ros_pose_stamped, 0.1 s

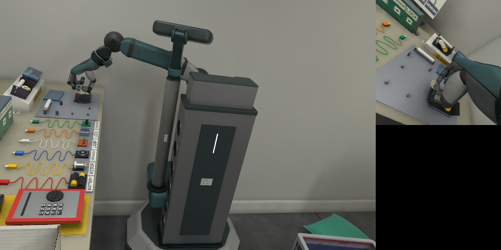R 81 504 839, -1 0 -100, 8 100 0, 1, tips 18 34 106, 19 56 108, 7 43 67. Base. Camera -1118 366 1290, 88 -23 -41, -18 -97 16
pose: {position: {x: 0.0815, y: 0.5036, z: 0.8394}, orientation: {x: -0.040, y: -0.999, z: 0.001, w: 0.003}}
gripper: {position: 0.0006}
thumb: {thumb_x: 0.0175, thumb_y: 0.0342, thumb_z: 0.1062}
index: {index_x: 0.0185, index_y: 0.0563, index_z: 0.1079}
middle: {middle_x: 0.0068, middle_y: 0.0435, middle_z: 0.0671}
base: {forward: 0.0000, left: 0.0000, turn_left: 0.000}

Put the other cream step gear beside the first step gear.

pose: {position: {x: 0.1209, y: 0.4971, z: 0.8385}, orientation: {x: -0.077, y: -0.997, z: 0.002, w: -0.001}}
gripper: {position: 0.0005}
thumb: {thumb_x: 0.0175, thumb_y: 0.0363, thumb_z: 0.1050}
index: {index_x: 0.0187, index_y: 0.0536, index_z: 0.1066}
middle: {middle_x: 0.0068, middle_y: 0.0435, middle_z: 0.0670}
base: {forward: 0.0002, left: 0.0000, turn_left: 0.000}
